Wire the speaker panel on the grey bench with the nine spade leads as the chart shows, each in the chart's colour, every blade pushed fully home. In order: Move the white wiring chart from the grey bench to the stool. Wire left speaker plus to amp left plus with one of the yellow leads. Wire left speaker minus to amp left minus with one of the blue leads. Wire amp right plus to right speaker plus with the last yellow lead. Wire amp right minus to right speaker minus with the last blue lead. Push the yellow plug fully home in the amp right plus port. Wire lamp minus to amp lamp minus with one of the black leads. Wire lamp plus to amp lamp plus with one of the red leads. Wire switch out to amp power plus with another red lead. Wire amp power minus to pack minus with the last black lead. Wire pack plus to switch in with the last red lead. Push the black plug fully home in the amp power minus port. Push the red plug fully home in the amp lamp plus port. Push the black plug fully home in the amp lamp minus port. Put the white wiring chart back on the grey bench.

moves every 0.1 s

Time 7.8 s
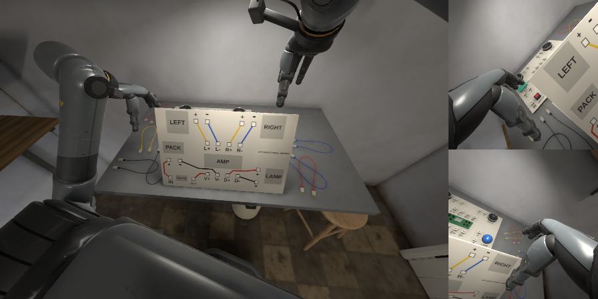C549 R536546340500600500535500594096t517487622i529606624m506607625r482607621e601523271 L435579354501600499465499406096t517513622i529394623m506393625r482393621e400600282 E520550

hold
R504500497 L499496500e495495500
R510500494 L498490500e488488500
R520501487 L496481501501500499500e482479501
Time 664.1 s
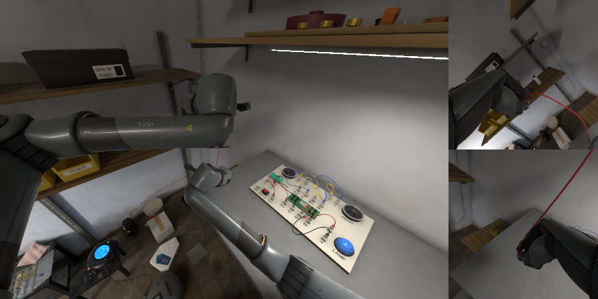C535 R493627363487597520565493576000t515539622i524553626m506547621r487541558e544616276 L476557361476593530547538420000t516458622i524442625m506453622r486457556e412535303 E500536

Ri498479491m500493497r500501499
hold
R502498500 L501501501500501500500
R507495500501498498500 L505504503499503498500e499498499
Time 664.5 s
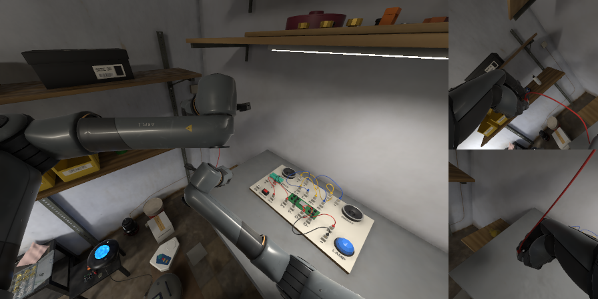C535 R494626363487597520564493576000t515538623i524553626m506546622r487542557e544616276 L476557362477593530547537420000t516458622i524442625m506453622r486457556e412535303 E500536

R516490501503496496500 L510510507497506496500e498496498
R527484502505494495500 L516516513495510493500e497499498
R537478504506493493500t508525489i498479491m500494496r500501499e541498506 L521522518494514490500t505477489i499517493
R545473505507491491500 L526527522492518487500
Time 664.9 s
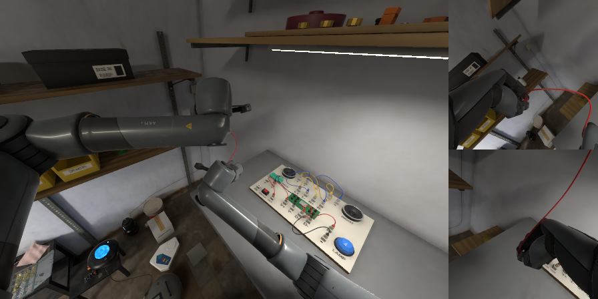C535 R505620364493596526557483580000t515538623i524552626m506546622r486543557e555616277 L483564366489596525539528412000t516458622i524442625m506453622r486457556e411535303 E500536

R551470505508489490500 L529531525491520486500e497527504
R552470505508489489500 L530533525491521485500
R552468505508489489500 L530533526491521485500
R552468505508489489500 L530533526492521485500
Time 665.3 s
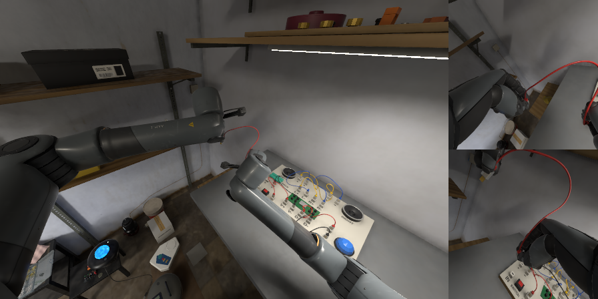C535 R530604367504592538537463586000t515538623i524552625m506546621r486543556e575614275 L498579378518598507510506401000t516458622i524442625m506453622r486457556e412546305 E500536

R549471504508490490500 L529531525492520485500
R544474504507491491500 L526529522493517486500
R536479503506493493500 L521523518495514489500
R525485502504495495500t509526489 L514517513496510492500
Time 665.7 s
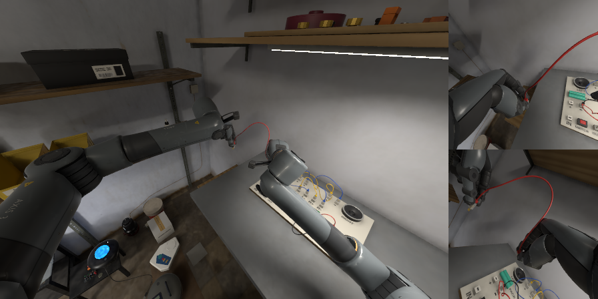C535 R548594368509588547521452585000t515538623i524552625m506546621r486543556e590610268 L509591386534593491486495401000t516458622i524442625m506453622r486457556e418555307 E500536

R514491501503497497500 L508510508498506495500
R506496500 L503504503
L500501500500500499500
L500500499
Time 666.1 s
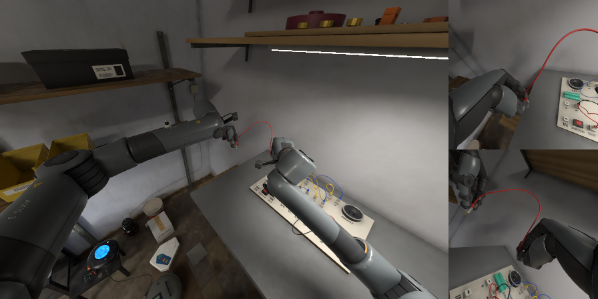C535 R550592368510587549518450585000t515538623i524552625m506546621r486543556e593609267 L511592387537592488483494402000t516458622i524442625m506453622r486457556e420557308 E500536

hold
hold
hold
hold
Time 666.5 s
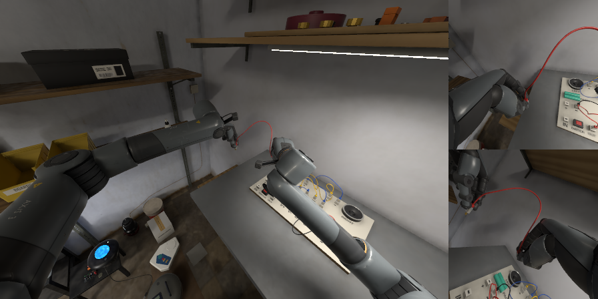C535 R550592368510587549518450585000t515538623i524552625m506546621r486543556e593609267 L511592387537592488483495402000t516458622i524442625m506453622r486457556e420557308 E500536

hold
hold
B501500496
Rt510526489 B503500483
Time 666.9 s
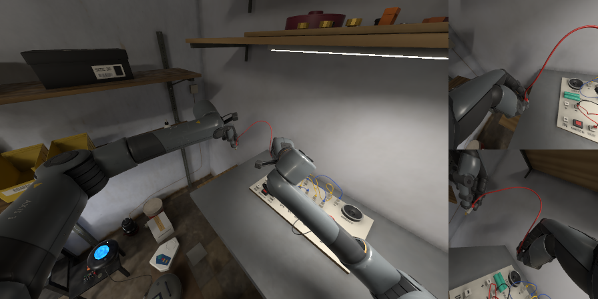C535 R550592369510587549518450585000t515538623i524552625m506546621r486543556e593609267 L511592387537592488483495402000t516458622i524442625m506453622r486457556e420557308 E500536

B506500465
R502500501 L503500501 B510500448
R504501501 L505500501 B512499439
B512499437
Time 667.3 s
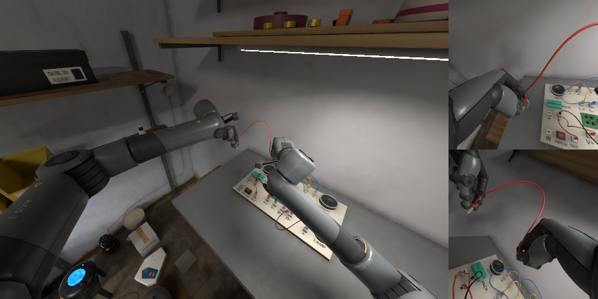C535 R551592368510587549518450585000t516537623i524552625m506545621r486543556e592609268 L512592387537592488483494402000t516458622i524442625m506453622r486457556e418557305 E500536

B510499446
B508500460
L497499498 B505500478
hold
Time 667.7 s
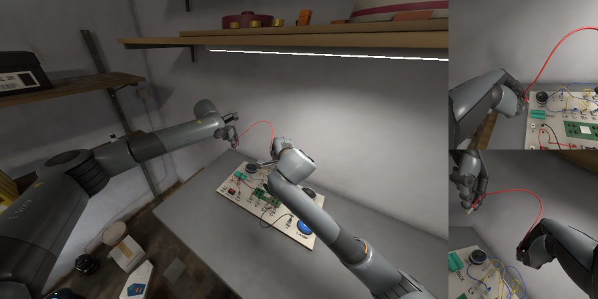C535 R550592368510587549518450585000t516537623i524552625m506545621r486543556e593609266 L511592387537592488483494402000t516458622i524442625m506453622r486457556e420557308 E500536

R497499500 L496500500
hold
hold
hold
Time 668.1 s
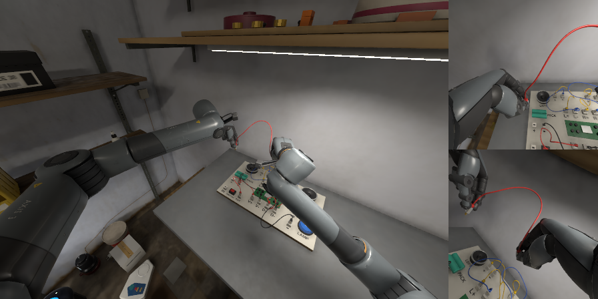C535 R550592369510587549518450585000t516537623i524552626m506545621r486543556e593609267 L511592387537592488483495402000t516458622i524442625m506453622r486457556e420557308 E500536

hold
hold
hold
hold
R500507500 L500507500
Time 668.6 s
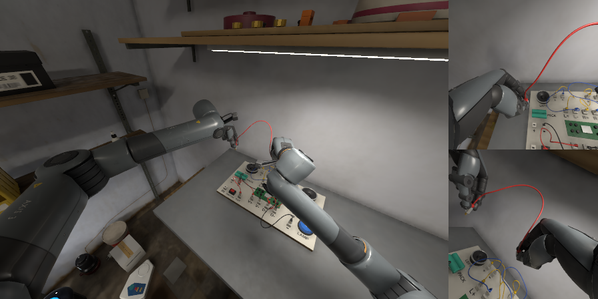C535 R550592369510587549518450585000t516537623i524552626m506545621r486543556e593609267 L511592387537592488483495402000t516458622i524442625m506453622r486457556e420557308 E500536

R500516500 L500516500
R500528500 L500530499
R500537500 L500540499
R500542500 L500551499
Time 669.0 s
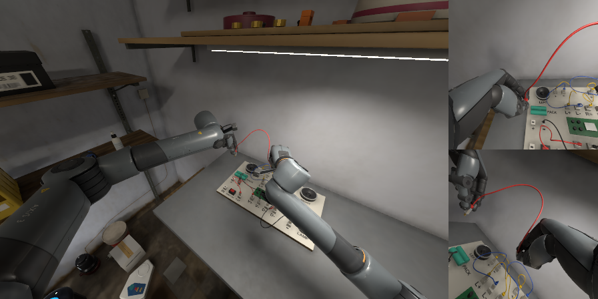C535 R550603369510587549518450585000t516537623i524552626m506545621r486543556e593612261 L511604387537592488483494402000t516458622i524442625m506453622r486457556e420563308 E500536

R499542500e501507482 L500555500e503523496
R500536500 L500553499
R500528499 L500547499
R500517499 L500536499
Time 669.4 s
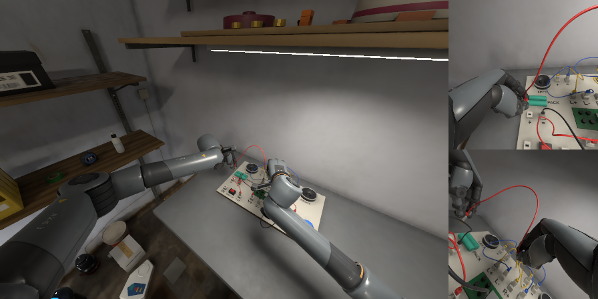C535 R550618369510587549518450585000t517537623i524552626m506544620r486543556e592615255 L511624387537592488483494402000t516458622i524442625m506453622r486457556e422573306 E500536

R500510500 L499527500
R499504500 L500517500
R500502499 L500511500
hold
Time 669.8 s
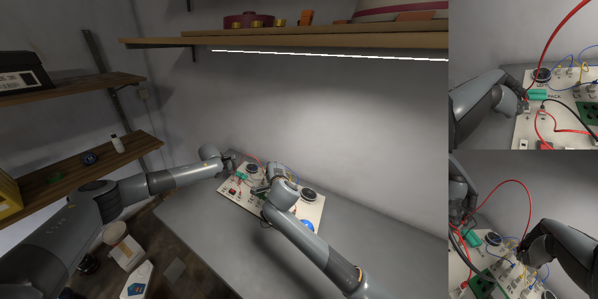C535 R550622368510587549518450585000t517537623i524552626m506544620r486543556e592615254 L511635387537592488483494402000t516458622i524442625m506453622r486457556e424578305 E500536

hold
R500499500 L500499499
hold
Ri498478490
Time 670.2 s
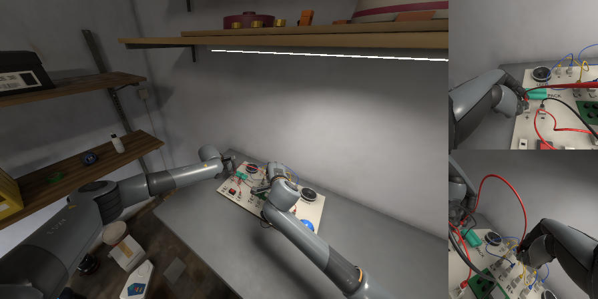C535 R550622368510587549518450585000t517537623i524552626m506544620r486543556e592615254 L511635387537592488483495402000t516458622i524442625m506453622r486457556e424578305 E500536

hold
hold
hold
hold
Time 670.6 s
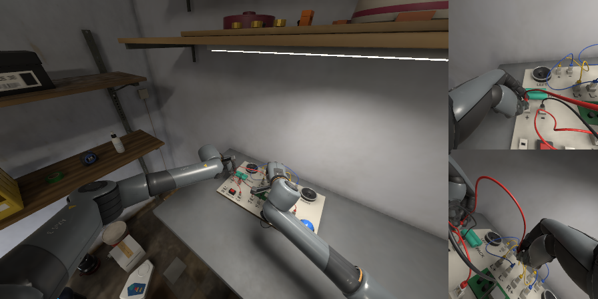C535 R550622368510587549518450585000t517537623i524553626m506544620r486543556e592615254 L511635387537592488483495402000t516458622i524442625m506453622r486457556e424578305 E500536

R499500500 L499500501
hold
hold
hold
L499501499499499498500
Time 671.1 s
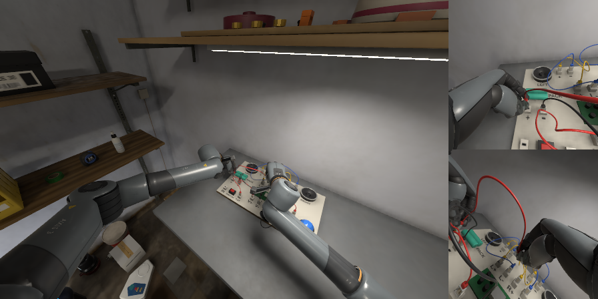C535 R550622368510587549518450585000t517537623i524553626m506544620r486543556e592615254 L511635387537592488483495402000t516458622i524442625m506453622r486457556e424578305 E500536

L498503499497498497500
L497505500496497496500
L497506500497497495500
L498505499498498497500
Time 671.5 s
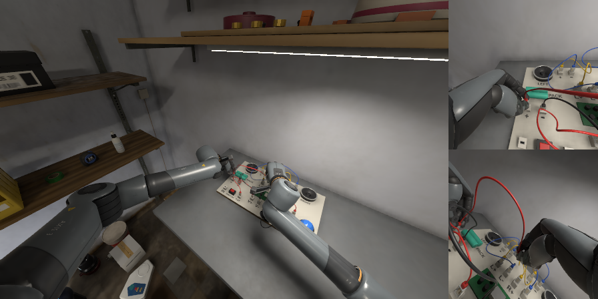C535 R550622368510587549518450585000t517537623i524553626m506544620r486543556e592615254 L510637387543589486486491401000t516458622i524442625m506453622r486457556e423579304 E500536

L499503499
L500502500
L500502500
hold
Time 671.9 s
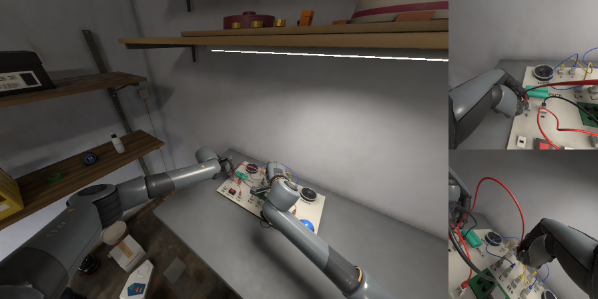C535 R550622369510587549518450585000t517537623i524553626m506544620r486543556e592615254 L510638387544589485487490401000t516458622i524442625m506453622r486457556e423580304 E500536

hold
hold
hold
hold
L500503500
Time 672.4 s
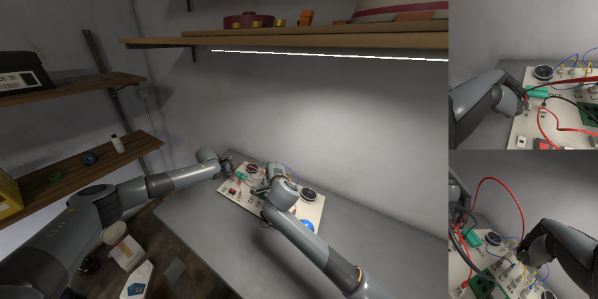C535 R550622369510587549518450585000t517537623i524553626m506544620r486543556e592615254 L510638387544589485487490401000t516458622i524442625m506453622r486457556e423580304 E500536

L500505500
L499507500
L499509500
L499511499
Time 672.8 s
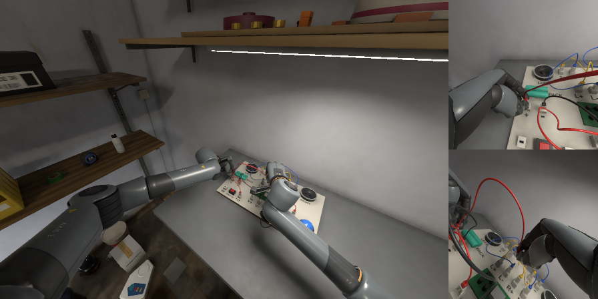C535 R550621369510586549518450585000t517537623i524553626m506544620r486543556e592616254 L510639387544589486487491401000t517458622i524442625m506453622r486457556e423581304 E500536

L500511499500499500500
L499512499e501502500
L500512499
L499513500
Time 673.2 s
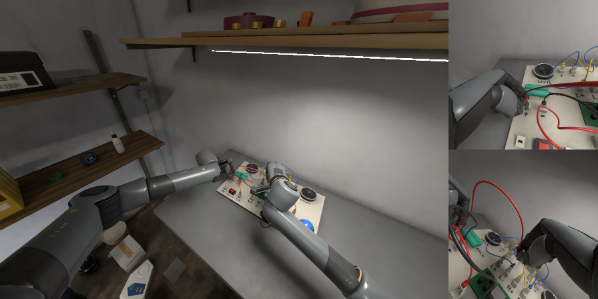C535 R550621369510586549518450584000t517537623i524553626m506544620r486543556e592616255 L510640387545588487487492401000t517458622i524442625m506453622r486457556e423581304 E500536

L499515500
L499517500
L500502502499500500500
L500501501499500501500
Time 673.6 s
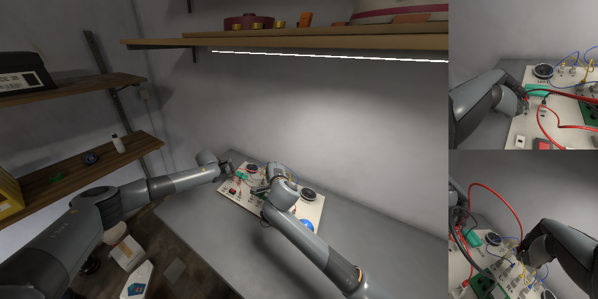C535 R550621369510586549518450584000t517537623i524553626m506544620r486543556e592616255 L510640388545588487487492401000t517458622i524442625m506453622r486457556e423581305 E500536

L500503502
hold
hold
hold
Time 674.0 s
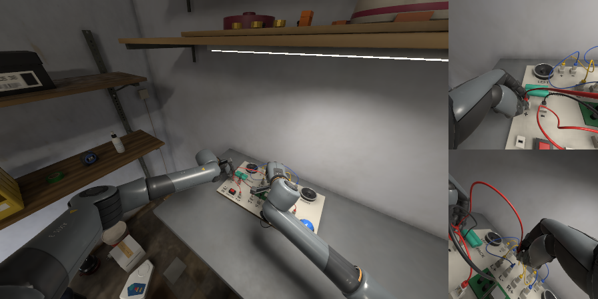C535 R550621369510586549518450585000t517537623i524553626m506544620r486543556e592616254 L510640387545588487487492401000t517458622i524442625m506453622r486457556e423581304 E500536

L500503501
L500501501
hold
hold
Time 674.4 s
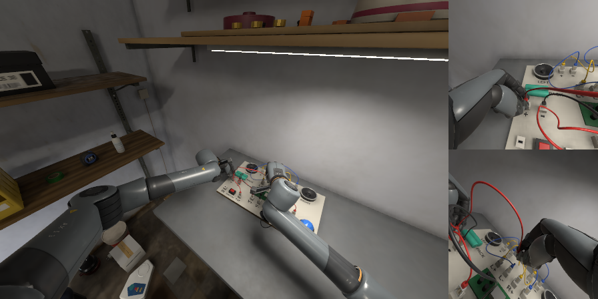C535 R550621369510587549518450585000t517537623i524553626m506544620r486543556e592615254 L510640387545588487487492401000t517458622i524442625m506453622r486457556e423581304 E500536

hold
L500500500
hold
hold
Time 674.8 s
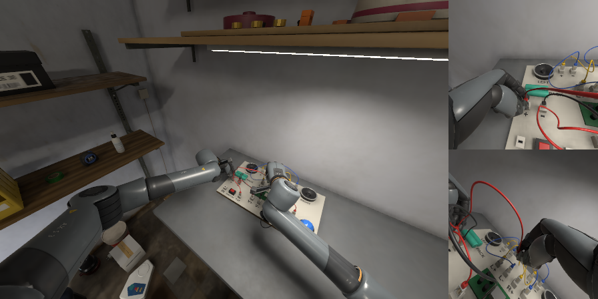C535 R550621369510587549518450585000t517537623i524553626m506544620r486543556e592615254 L510640387545589487487492401000t516458622i524442625m506453622r486457556e423581304 E500536

hold
Lt503480491i499514495
L499501500t501491497i500506498m500503499
L499502500499500500500t500501500i500499500m500499500
L499503500t500501500m500499500
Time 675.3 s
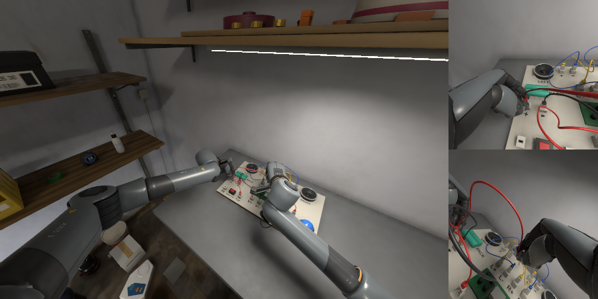C535 R550621369510587549518450585000t517537623i524553626m506544620r486543556e592615254 L510640387545588486487491401000t516459622i525441625m506452622r486457556e423581304 E500536

Lt500501500i500499500m500498500
Lt500502500i500498500m500498500
Lt500504500i500496500m500495500
Lt500512500i501491499m500486501r500501505
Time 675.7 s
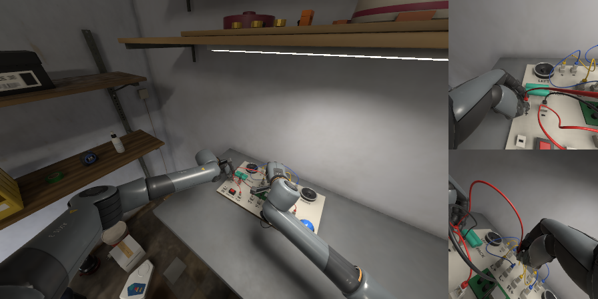C535 R550622368510587549518450585000t517537623i524553626m506544620r486543556e592615254 L510641387545588486487491401000t517461622i525439625m506450622r486457556e423581304 E500536

Lt500510501i501494499m500486502
Lt500508501i500498500m500489502r500501505
Li500501500r500501505
R500499500 L497497500r500501505
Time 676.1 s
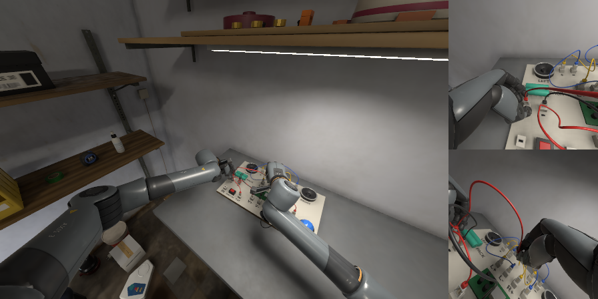C535 R550621368510587549518450585000t517537623i524553626m506544620r486543556e592615254 L510641387545588486487491401021t517472623i525433625m506435624r487459563e423581304 E500536

R500498500500501501500 L494493500
R501492500499504503500 L487487500
R501485500498507506500 L481481501m500499500
R497479501496512510500 L474472502501501500500
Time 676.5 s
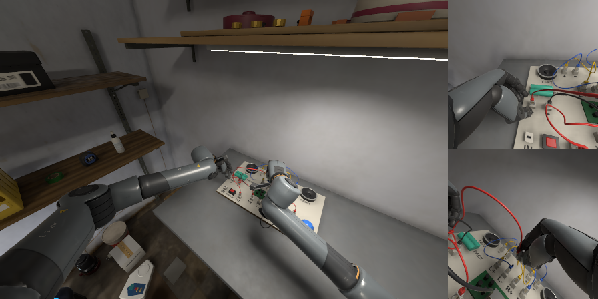C535 R550618369509588547525452584000t517537623i524553626m506544620r486543556e590616256 L504636387544588486487491401022t517472623i525434625m506434624r487460566e418578303 E500536

R491476502495516512500 L470463503502502500500
R478480503494518514500 L471455504505505501500
R466485503494519515500t509525489i498477489e454502535 L476450506509509501500e477473495
R455491503494520516500e447498535 L478452508513513501500
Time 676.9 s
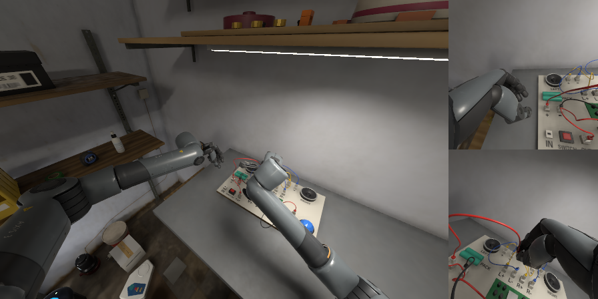C535 R542610369501592539555467577000t517537623i524553626m506544620r486543556e574618268 L493617389543590490480499402022t517472623i525434625m506434624r487460566e407569300 E500536

R448497503494520516500e447492533 L478461511516517501500
R447502503494520516500e454487529 L476474513517519502500
R450507503494519515500e456487522 L474484516519519502500
R460518502494518514500e459493509 L472494516519519502500
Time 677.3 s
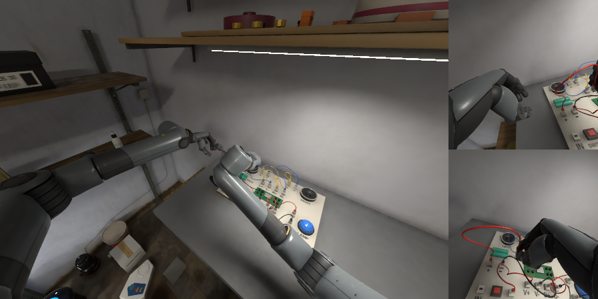C535 R520611371489594532581489558000t518537623i524553626m506543619r486543556e554614280 L483605395540591502455522414022t517472623i525434625m506434624r487460566e402564298 E500536

R469529501495517514500e466497500 L470501517519519502500
R476536501496514512500e483499499 L474511515518519502500
R480540501497510509500e492500499 L479521513518519502500
R484536501498506506500t502528488i498480492e496500499 L489530510516517502500
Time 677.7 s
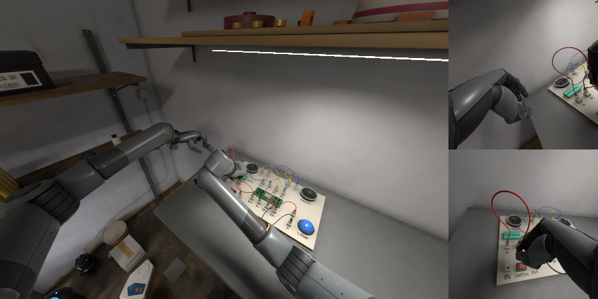C535 R507626371479593530591507540000t518537623i524553626m506542619r486543556e544613280 L472609402541590516433542439022t517472623i525434625m506434624r487460566e404572298 E500536

R486528500499503503500e500499501 L499534507513514502500
R490518500e501499502 L505529504510510501500
R494511500500500501500e500500501 L506522502507506501500
R497505499 L504511501503503501500
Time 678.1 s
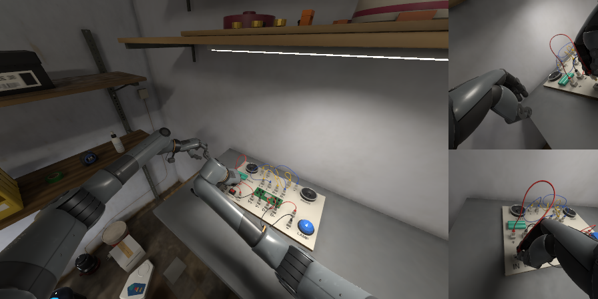C535 R503635371478593530592510537000t516539623i524554626m506543619r486543556e544613280 L472620404544587522425549456022t517472623i525434625m506434624r487460566e413580300 E500536

hold
hold
L500500499
hold
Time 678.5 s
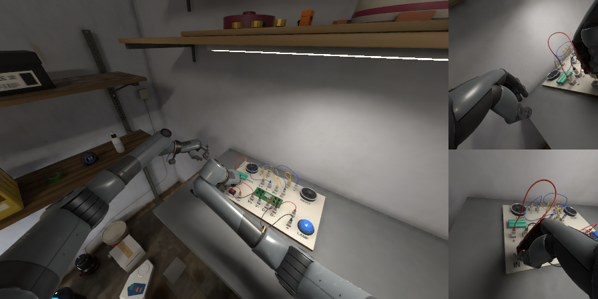C535 R502635371477593530592511537000t516539623i524554626m506543619r486543556e544613280 L473621404544587523424549458022t517472623i525434625m506434624r487460566e414580300 E500536

hold
hold
R501502501501499500500
R502504501503498501500
R502505501504497502500
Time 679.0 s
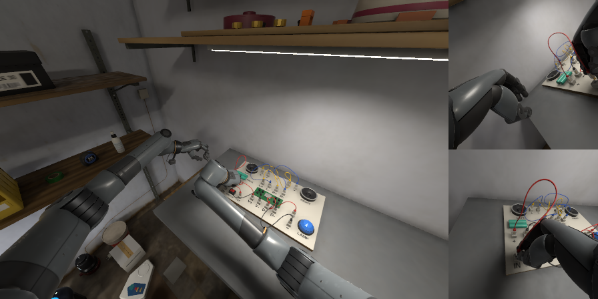C535 R503636372476592531592510539000t516539623i524554626m506543619r486543556e545614279 L473622404544587523424549458022t517472623i525434625m506434624r487460566e414580300 E500536

R502506501505497503500e514504496
R501505501e515501500
R501504500501499501500e511500502
R500503500500499500500e507499503
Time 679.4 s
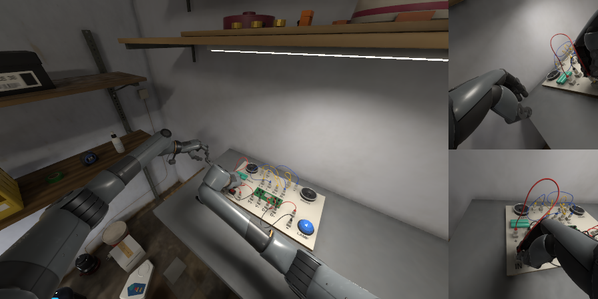C535 R503638372473590535590511542000t516539623i524554626m506543619r486543556e550615279 L473622404544587523424549458022t517472623i525434625m506434624r487460566e414580300 E500536

R500503500e506498503
hold
hold
hold
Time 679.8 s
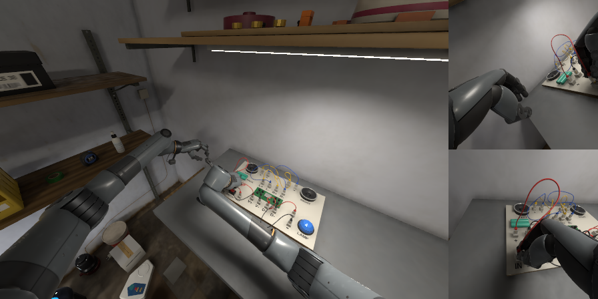C535 R503639372473590535590511542000t516539623i524554626m506543619r486543556e552614280 L473622404544587523424549458022t517472623i525434625m506434624r487460566e414580300 E500536

hold
hold
R500502500
R500504500e505499502
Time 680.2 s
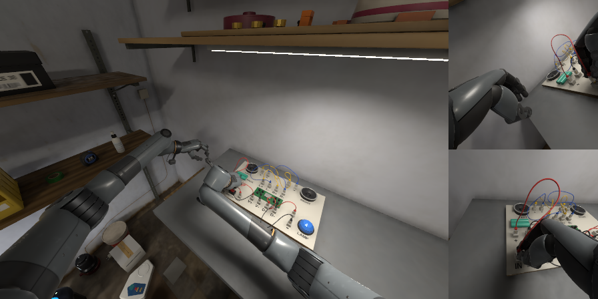C535 R503639372473590535590511542000t516539623i524554626m506543619r486543556e552614280 L473622404544587523424549458022t517472623i525434625m506434624r487460566e414580300 E500536

R500506500500499500500e507498503
R500508501e507498503
R500509500e507498503
R500510500e507498503
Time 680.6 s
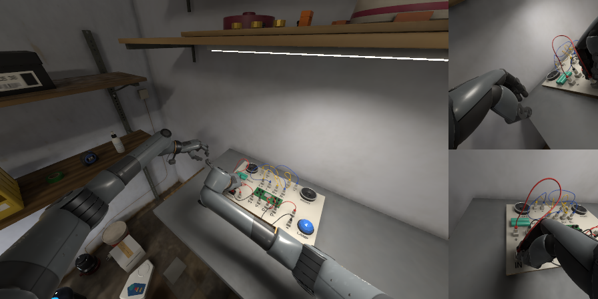C535 R503640372473590535590511543000t516539623i524554626m506543619r486543556e555613282 L473621405544587523424549458022t517472623i525434625m506434624r487460566e414580301 E500536

R500510501e506498503
R500510501500499499500e506498502
R500512501e506497502
R500514501e506497502
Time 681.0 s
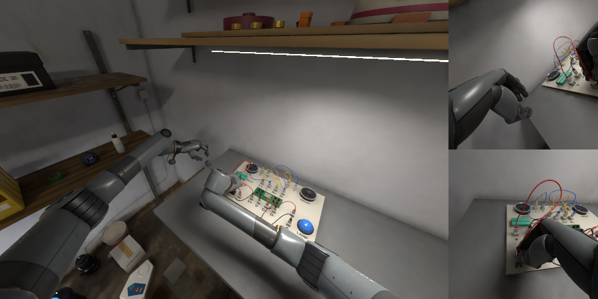C535 R503641373473589536589509544000t516539623i524554626m506543619r486543556e557612284 L473621405544587523424549458022t517472623i525434625m506434624r487460566e414580301 E500536

R500516501498499500500e505498502 L500502503500500500500
R500501502499500500500e498501499 L500502503
hold
R500503502
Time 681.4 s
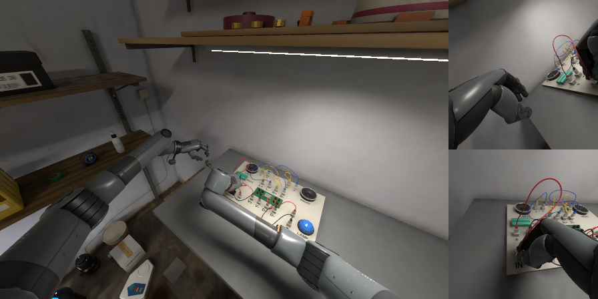C535 R503641372472589536589510544000t516539623i524554626m506543620r486543556e558612283 L473622404544587523423549458022t517472623i525434625m506434624r487460566e414580300 E500536

hold
L500500500
hold
R500501501
hold
R500501501
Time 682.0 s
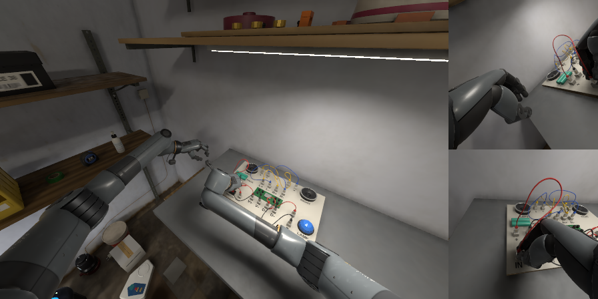C535 R503641372472589536589510544000t516539623i524554626m506543620r486543556e558612283 L473622404544587523424549458022t517472623i525434625m506434624r487460566e414580300 E500536

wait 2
R500502501499500500500t503517493i499491497m500503501r500499503
Rt501500499i500503499m500515504r500497506e504497504
R500502500499499500500t501490501i501511499m500519505r500497510
R501502501t501487501i501511499m500517504r500498507
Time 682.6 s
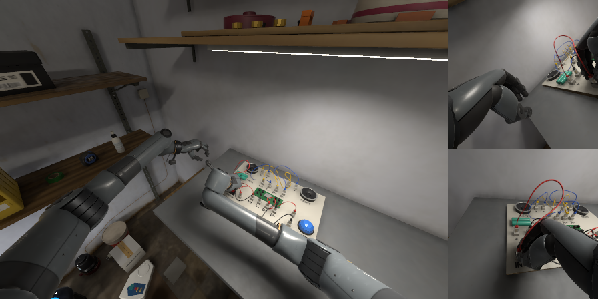C535 R503641372472590534589510545009t517534623i525560625m506559624r487540564e559611284 L473622404544587523424549458022t517472623i525434625m506434624r487460566e414580300 E500536

R500501500500500500500t501487501i501511498m500511502r500500505
Rt500495500i500505499
R500499499i500501500r500501502
Rt500502500m500502500
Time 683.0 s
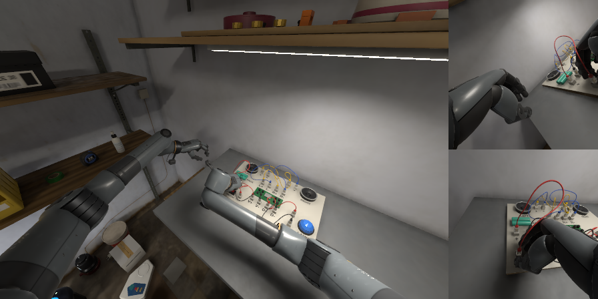C535 R503641372472590535589510544024t517526623i525567624m506565625r487540567e559611284 L473621404544587523424549458022t517472623i525434625m506434624r487460566e414580300 E500536

R501498500m500502500
R501494498
R502489496
R503484494m500499500r500500499
